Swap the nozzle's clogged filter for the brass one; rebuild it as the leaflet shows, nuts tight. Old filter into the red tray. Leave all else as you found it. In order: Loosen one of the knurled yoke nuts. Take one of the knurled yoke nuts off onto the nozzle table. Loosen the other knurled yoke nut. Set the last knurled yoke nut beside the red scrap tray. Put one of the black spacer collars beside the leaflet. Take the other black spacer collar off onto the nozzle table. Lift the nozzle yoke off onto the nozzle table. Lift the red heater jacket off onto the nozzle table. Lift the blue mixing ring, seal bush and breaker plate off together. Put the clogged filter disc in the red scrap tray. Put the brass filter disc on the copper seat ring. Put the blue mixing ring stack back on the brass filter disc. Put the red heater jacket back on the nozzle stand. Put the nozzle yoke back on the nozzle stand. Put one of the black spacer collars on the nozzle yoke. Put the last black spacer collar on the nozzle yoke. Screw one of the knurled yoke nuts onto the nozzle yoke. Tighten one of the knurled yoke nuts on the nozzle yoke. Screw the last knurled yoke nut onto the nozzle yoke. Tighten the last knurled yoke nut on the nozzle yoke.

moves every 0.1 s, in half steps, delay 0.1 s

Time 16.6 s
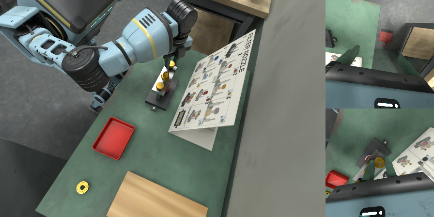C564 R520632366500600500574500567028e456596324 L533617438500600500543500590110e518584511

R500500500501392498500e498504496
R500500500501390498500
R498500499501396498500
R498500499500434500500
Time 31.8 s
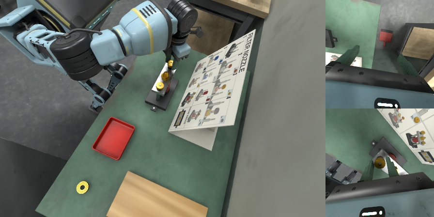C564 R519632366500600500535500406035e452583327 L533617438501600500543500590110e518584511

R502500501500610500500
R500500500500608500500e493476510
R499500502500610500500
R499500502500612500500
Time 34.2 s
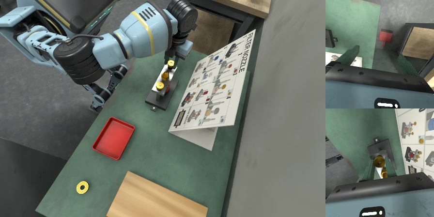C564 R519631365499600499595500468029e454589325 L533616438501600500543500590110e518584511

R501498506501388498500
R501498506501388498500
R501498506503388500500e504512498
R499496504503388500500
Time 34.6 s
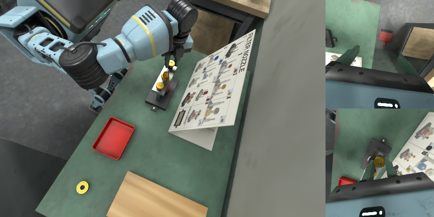C564 R520631366500600499587501549029e456592325 L533617438500600500543500590110e518584511

R498496503501390498500
R498500503500390500500
R498500503499388502500e502506501
R496498502499396502500
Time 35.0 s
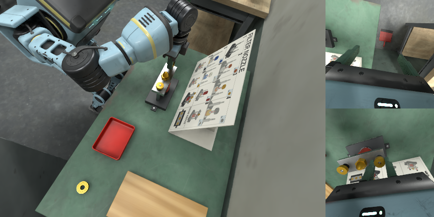C564 R520631366501600500522500598029e456595325 L533617438500600500543500590110e518584511

R497498500500436500500
R497498500500476500500
hold
hold
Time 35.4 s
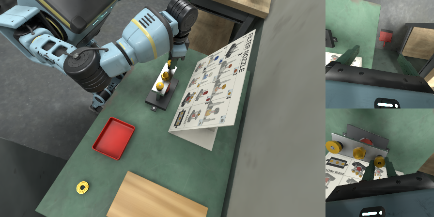C564 R520631366501600500482500598029e456595324 L533617438501600500543500590110e518584511

R497482500
R496462502500506503500
R491442516499528502500
R485438534500552500500
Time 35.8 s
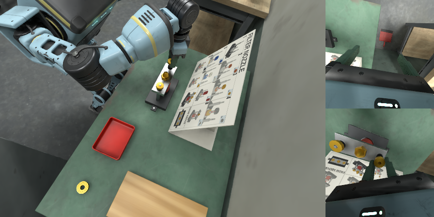C564 R519626367500600500486500599029e456592327 L533617438501600500543500590110e518584511

R479460554500570500500e495454524
R474486568500582500500e496462522
R473520570500588500500e501482516
R476548562502592501500e504498508
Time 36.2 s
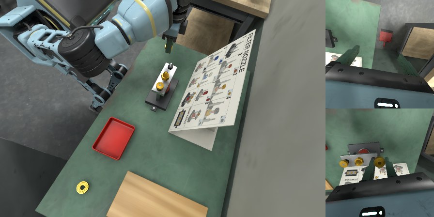C564 R514619379500600499540501592029e456584332 L533617438501600500543500590110e518584511

R480568550502594501500e503504502
R485578539500596500500
R488586529501598498500
R492588521503598500500
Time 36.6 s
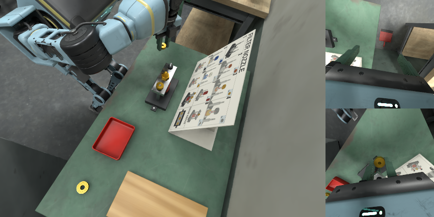C564 R510637390500600499594500534029e458586332 L533617438501600500543500590110e518584511

R495590514502598501500
R497590510500596500500e509514504
R498580506500574500500
R498562503500540500500
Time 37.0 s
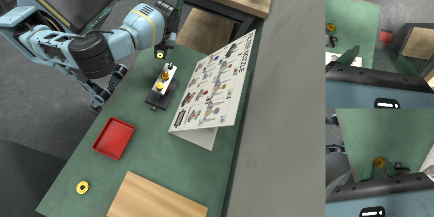C564 R509655392500600499596500473029e460591333 L533617438501600500543500590110e518584511

R499544502500516500500
R500530500
R500516500
hold
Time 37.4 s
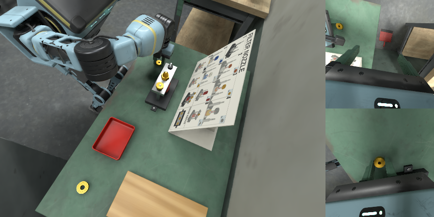C564 R509663392500600500593500462029e461594332 L533617438501600500543500590110e518584511

R500504500
hold
R500500500
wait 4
R500500500500500500513
hold
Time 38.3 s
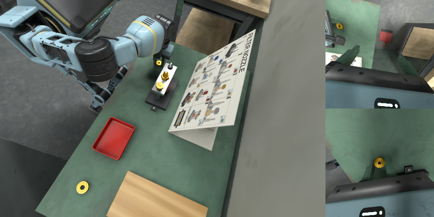C564 R509663392500600500593500462029e461594332 L533617438501600500543500590110e518584511

hold
hold
R500490500
R500474500
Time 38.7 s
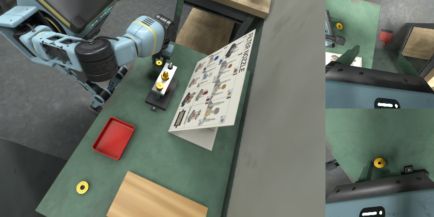C564 R509663392500600500593500462042e461593332 L533617438501600500543500590110e518584511

R501452498500516500500
R500432497500540500500
R500420497500566500503
R500416493500588500500
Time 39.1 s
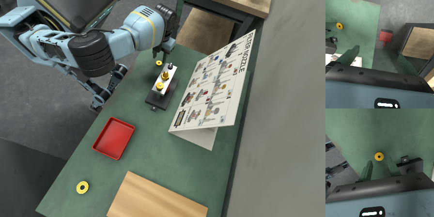C564 R509649392500600500578500438045e458586333 L533617438501600500543500590110e518584511

R500416487500600500500e480464500
R499418482502604501500e483480492
R499422474502604501500e480478493
R500424467500604500500e480478493
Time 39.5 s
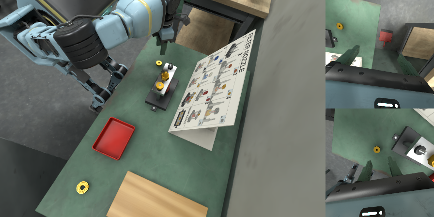C564 R509631388500600500512500401045e454579332 L533617438500600500543500590110e518584511

R499428462499604502500e478474493
R499434452499604502500e472470491
R499448442500604500500e473484482
R500458430500604500500e471490476
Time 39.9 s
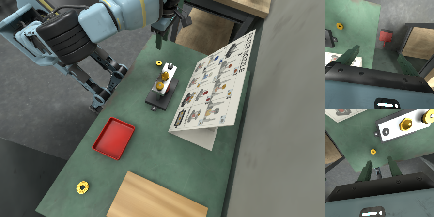C564 R509615376500600500430500428045e448574330 L533617438500600500543500590110e518584511

R499470422502604501500e468486476
R497486420502604501500e469492471
R499502419499604502500e475508466
R500514417499604502500e475512466
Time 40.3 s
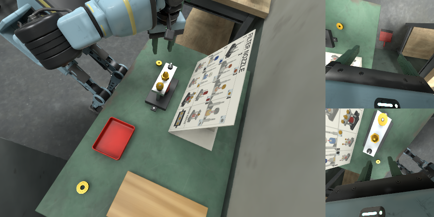C564 R509612360500600500401500490045e441573323 L533616438501600500543500590110e518584511

R499528422499604502500e473508470
R500536427500604500500
R499548434500592500500
R498562446500566500500
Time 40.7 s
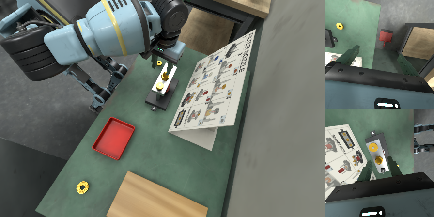C564 R509620344500600500421500561045e436576316 L533616438501600500543500590110e518584511

R499564464500538500500
R499556484500516500500
R500540497
hold
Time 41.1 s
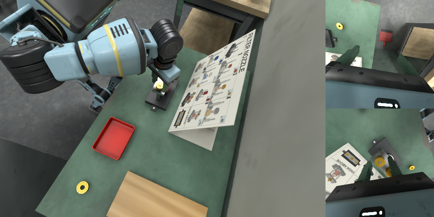C564 R508632339500600500433500574045e435580312 L533617438501600500543500590110e518584511

R502502501500500500473
hold
R500500500
hold
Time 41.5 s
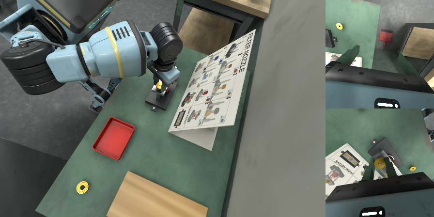C564 R509633339500600500433500574029e435581312 L533617438501600500543500590110e518584511

hold
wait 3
R500500500500454500500
R500500500500408500500e504512495
R500500500500392500500
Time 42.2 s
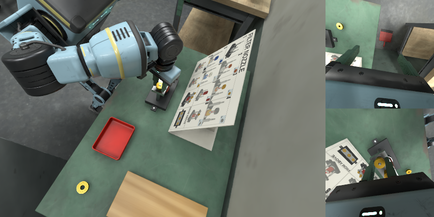C564 R509633339500600500407500538029e435582312 L533617438501600500543500590110e518584511

R500500500498392499500
R500500500498392499500
R500500500498392499500
R500500500501392498500e502514494
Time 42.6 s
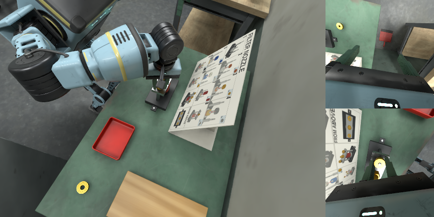C564 R509633339500600500405500468029e437586310 L533617438501600500543500590110e518584511

R500500500501392498500
R500500500500392497500
R500500500500392497500
R500500500501392498500e502510497
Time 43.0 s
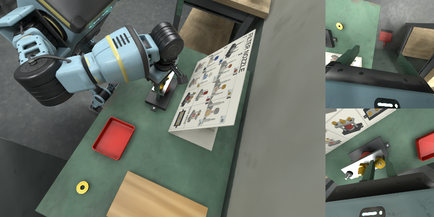C564 R509633339500600500459500409029e438590309 L533617438501600500543500590110e518584511

R500500500500392500500
R500500500500392500500
R500500500501392498500
R500500500501392498500
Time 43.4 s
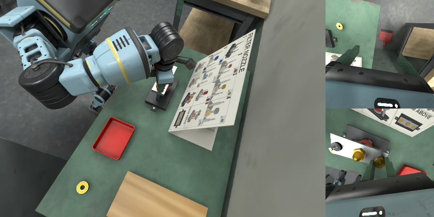C564 R509633339500600500538500408029e438592309 L533617438501600500543500590110e518584511

R498500499500392500500e501506498
R498500499500390500500
R498500499500392500500
R498500499500392500500
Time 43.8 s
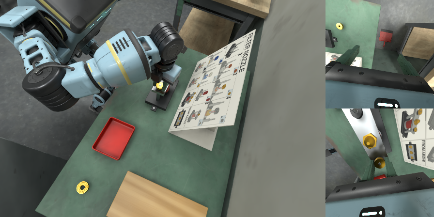C564 R509633339500600500594500465029e439595308 L533617438500600500543500590110e518584511

R498500499500392500500
R498500499498392499500e501506498
R498500499498392499500
R498500499500392500500
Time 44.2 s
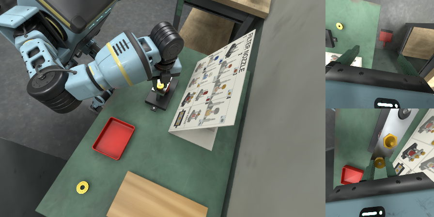C564 R509633339500600500585500553029e440597308 L533617438501600500543500590110e518584511

R498500499500392500500
R498500499500392500500e497492500
R498500499500392500500e493486500
R498500499500392500500
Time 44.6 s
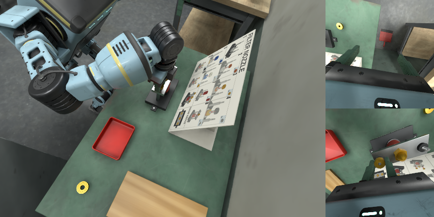C564 R509633339500600500519500598029e440597308 L533616438501600500543500590110e518584511

R498500499500398500500
R498500499500436500500
hold
hold
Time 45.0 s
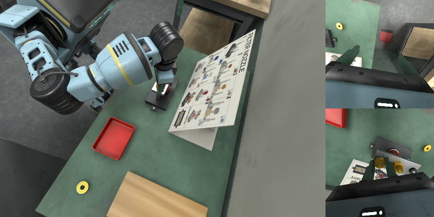C564 R509633339500600500480500598029e440598308 L533617438500600500543500590110e518584511

hold
R498500499500546500510e497492500
R498500499500592500506
R498500499500608500500e493488500
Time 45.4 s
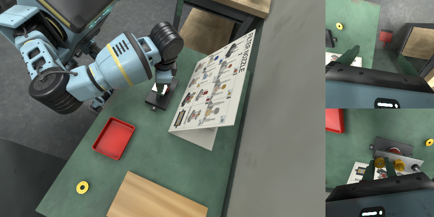C564 R508633339500600500514500599035e440597308 L533617438501600500543500590110e518584511

R500500500501608498500
R502500501501608498500
R500500500502608501500e498486503
R500500500502608501500
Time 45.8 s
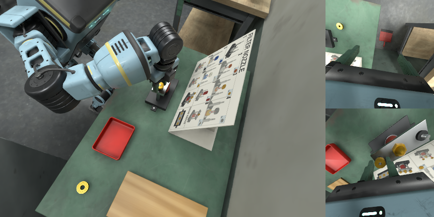C564 R508633339500600500587500549035e439595308 L533617438501600500543500590110e518584511

R500498500500608500500
R499500502500608500500e498486503
R500500500500608500500
R500500500500608500500
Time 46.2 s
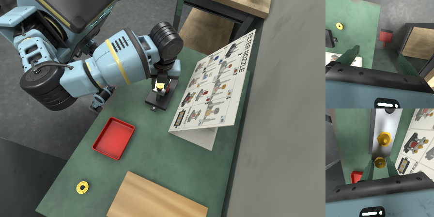C564 R508632339500600500598500479035e438592309 L533616438501600500543500590110e518584511

R502500501502608501500e496484505
R502500501500608500500
R500498500500608500500
R499500502500608500500
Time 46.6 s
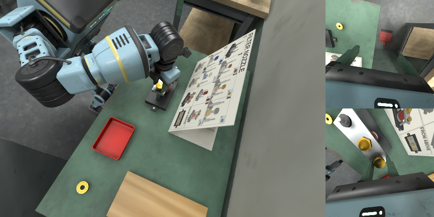C564 R509632339500600500552500415035e437589309 L533617438501600500543500590110e518584511

R500500500500608500500e492482504
R500500500500608500500
R500500500500608500500
R500500500502608501500
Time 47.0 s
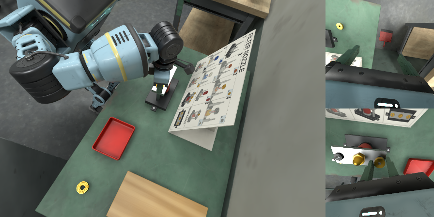C564 R508633339500600500463500407035e436586310 L533617438501600500543500590110e518584511

R502500501502608501500e497482508
R502500501500608500500
R499500502500608500500
R500500500500608500500e496480509
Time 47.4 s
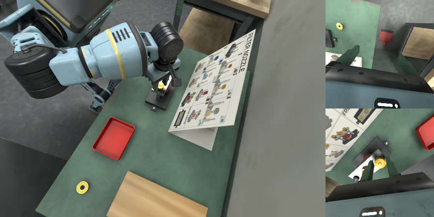C564 R508632339500600500411500454035e435582312 L533617438501600500543500590110e518584511

R500500500502608501500
R500500500502608501500
R500500500499608502500e498478513
R500500500499608502500
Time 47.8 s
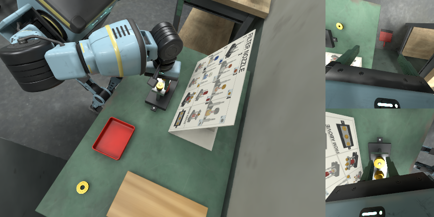C564 R509632339500600500410500543035e435578314 L533617438501600500543500590110e518584511

R500498503500600500500
R500500500502562501500
R500500500500522500500
R500502500500504500500
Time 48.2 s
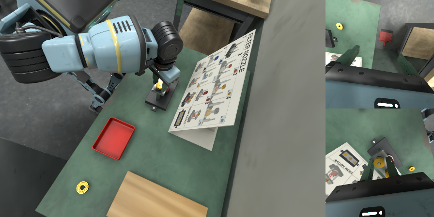C564 R509632339500600500433500574035e434575316 L533617438501600500543500590110e518584511

R500500500
R500500500500492500488
R500500500500454500500e506532482
R499500502500412500500e508548473
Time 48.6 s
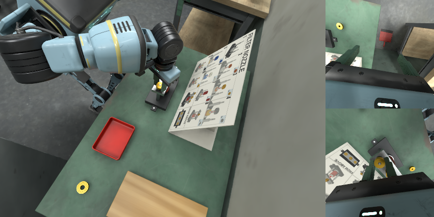C564 R509632339500600500423500564028e435578314 L533617438501600500543500590110e518584511

R497500500500394500500
R498500499500392500492
R500500500500392500500
R500500500500392500500
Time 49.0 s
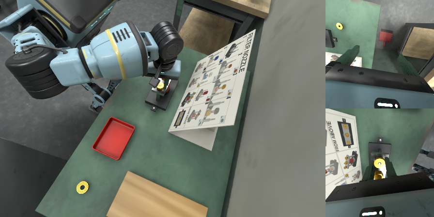C564 R509632339500600500402500478028e436585311 L533616438501600500543500590110e518584511

R500500500501392498500
R500500500501392498500e502514494
R500500500501392498500
R501500498501392498500
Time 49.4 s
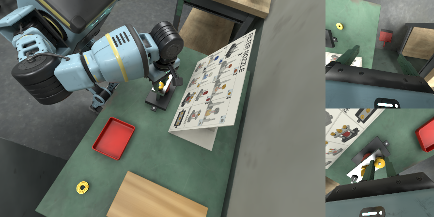C564 R508632339499600500440500420028e437588310 L533617438501600500543500590110e518584511

R501500498501390498500
R501500498501392498500e502510497
R502500501501392498500e498500499
R502500501501392498500
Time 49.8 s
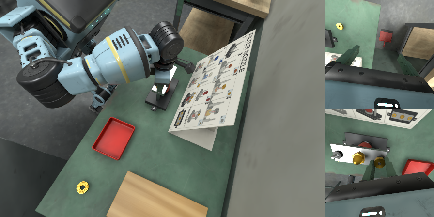C564 R508632339499600500519500402028e438590309 L533616438501600500543500590110e518584511

R502500501501392498500
R502500501501392498500e504510498
R502500501501392498500
R502500501501390498500
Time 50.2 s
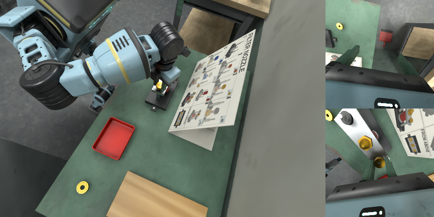C564 R508632339500600500584500446028e439593309 L533617438501600500543500590110e518584511

R502500501501390498500
R499500502501392498500e500506497
R499500502501392498500
R499500502500392500500
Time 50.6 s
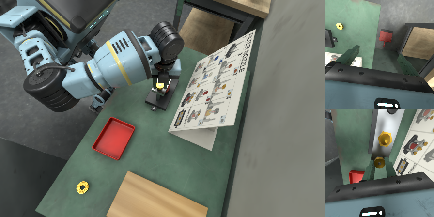C564 R509632339500600500597500525028e439595308 L533617438500600500543500590110e518584511

R499500502500390500500
R499500502500390500500
R499500502500392500500
R497500500501392498500e500506497
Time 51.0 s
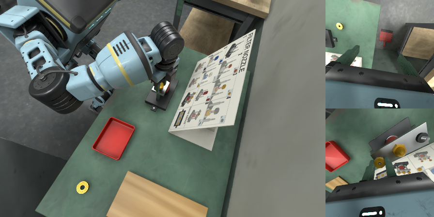C564 R509632339500600500547500588028e440598308 L533617438501600500543500590110e518584511

R497500500501392498500
R497500500500400500500
R498500499500436500500
hold
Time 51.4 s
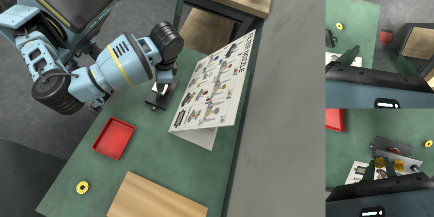C564 R509632339500600500480500598028e441600308 L533617438501600500543500590110e518584511

hold
hold
R498500499500546500510
R498500499500592500507e493486500
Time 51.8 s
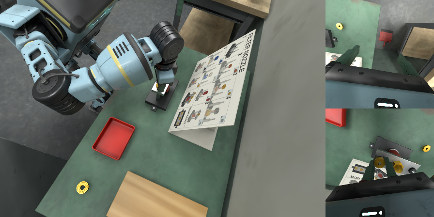C564 R509632339500600500494500600031e441600308 L533617438501600500543500590110e518584511

R498500499500608500500
R499498502500608500500
R500500500502608501500
R500500500502608501500
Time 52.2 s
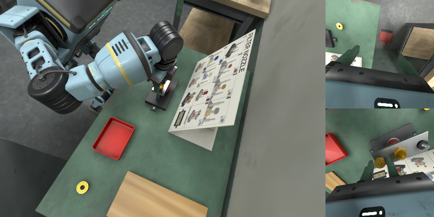C564 R509632339500600500568500573035e440597308 L533617438501600500543500590110e518584511

R500500500500608500500e496486502
R500500500500608500500
R500500500500608500500
R500500500500608500500
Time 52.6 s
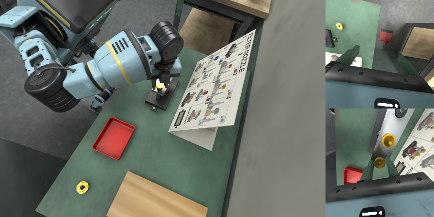C564 R509632339500600500599500489035e439595308 L533617438501600500543500590110e518584511

R500500500500608500500e493482502
R500500500500606500500
R500498500500608500500
R502500501502608501500
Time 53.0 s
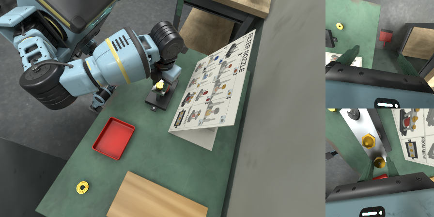C564 R509632339500600500568500427035e438592309 L533616438501600500543500590110e518584511

R502502501500608500500
R499500502500608500500e493484502
R499498502500608500500
R500500500500608500500
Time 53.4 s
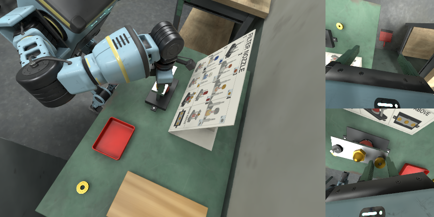C564 R509632339500600500493500400035e437589310 L533616438501600500543500590110e518584511

R500502500500608500500e495486504
R500500500500606500500
R500498500500606500500
R500500500502608501500e495482506
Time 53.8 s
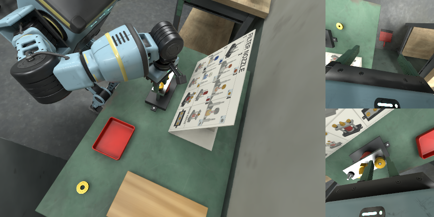C564 R509632339500600500416500445035e437586310 L533617438501600500543500590110e518584511

R502500501502608501500
R500500500500608500500
R499500502500608500500e494480508
R500500500500608500500
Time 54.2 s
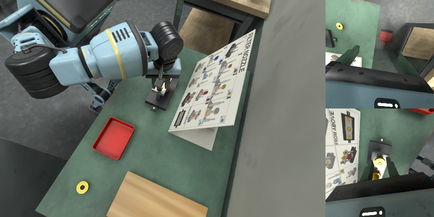C564 R509632339500600500403500524035e435582312 L533617438501600500543500590110e518584511

R502500501502608501500
R500500500502602501500
R500498500500564500500
hold
